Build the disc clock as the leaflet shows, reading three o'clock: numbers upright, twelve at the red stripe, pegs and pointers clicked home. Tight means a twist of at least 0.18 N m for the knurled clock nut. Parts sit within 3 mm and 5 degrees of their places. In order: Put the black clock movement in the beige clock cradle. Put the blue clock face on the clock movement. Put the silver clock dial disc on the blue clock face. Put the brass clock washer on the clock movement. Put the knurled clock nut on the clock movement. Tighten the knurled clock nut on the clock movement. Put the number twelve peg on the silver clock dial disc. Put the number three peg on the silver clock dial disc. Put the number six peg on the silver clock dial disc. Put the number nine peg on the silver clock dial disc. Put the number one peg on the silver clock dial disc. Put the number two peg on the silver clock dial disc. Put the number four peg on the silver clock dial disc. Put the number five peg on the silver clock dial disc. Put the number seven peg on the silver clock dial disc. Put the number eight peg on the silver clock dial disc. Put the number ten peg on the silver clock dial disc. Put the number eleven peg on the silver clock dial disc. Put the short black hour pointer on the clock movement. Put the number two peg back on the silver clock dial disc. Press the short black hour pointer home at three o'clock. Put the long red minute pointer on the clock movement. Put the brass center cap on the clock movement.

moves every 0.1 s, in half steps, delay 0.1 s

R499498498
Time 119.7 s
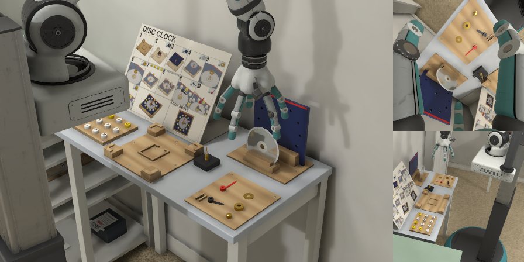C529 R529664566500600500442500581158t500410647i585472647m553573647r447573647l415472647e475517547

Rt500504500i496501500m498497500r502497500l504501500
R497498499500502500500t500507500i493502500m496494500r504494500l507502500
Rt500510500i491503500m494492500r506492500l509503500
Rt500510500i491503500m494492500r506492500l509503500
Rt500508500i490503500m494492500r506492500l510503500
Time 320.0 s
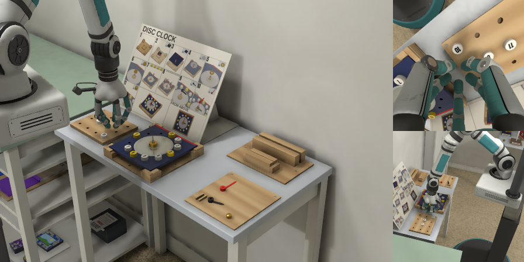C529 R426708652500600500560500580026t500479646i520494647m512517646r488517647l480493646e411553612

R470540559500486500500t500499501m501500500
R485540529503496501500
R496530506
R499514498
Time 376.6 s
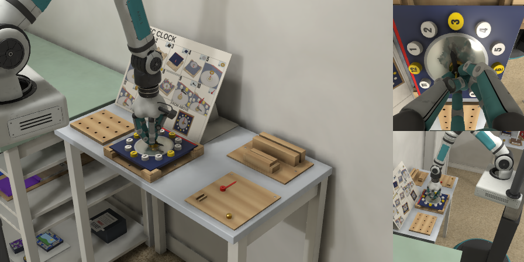C529 R460709622500600500401500516008t500517634i511497646m508504647r492506647l487495645e436552595

Rt500490505i491502495m490493493r508492493l509503495
Rm491492493
Rl510503495
Rt500491505i490503495
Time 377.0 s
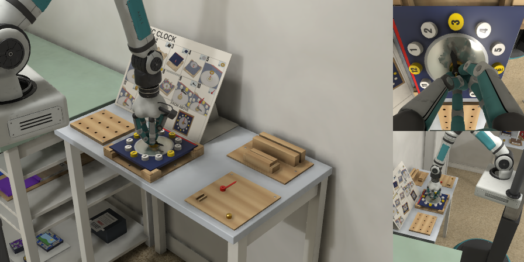C529 R460709622500600500401500516007t500515632i512497646m508505647r492507647l486495646e435552595

hold
Rt500491505m492492493r507492495
Rt500491505
hold
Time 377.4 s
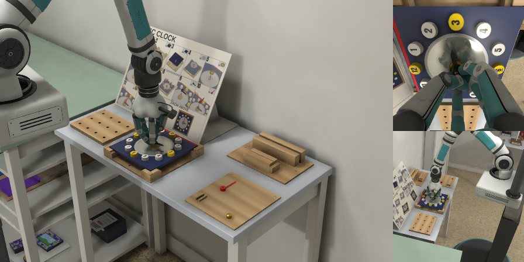C529 R461709622500600500401500516007t500514631i512497646m508505647r492507648l486495646e435552595

hold
R506508498
R506512498
R506516498t500493503
R506518498t500491505m492492493
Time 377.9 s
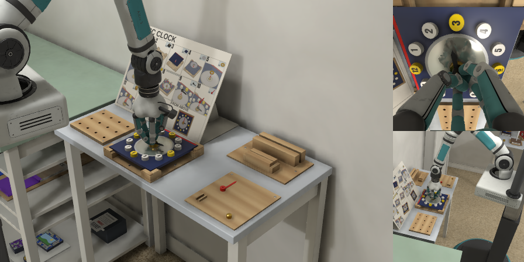C529 R461709622500600500401500516007t500513628i512498646m508506647r492508648l486496646e436552595

Rt500491504r505493496
Rt500491504
hold
Rt500491505
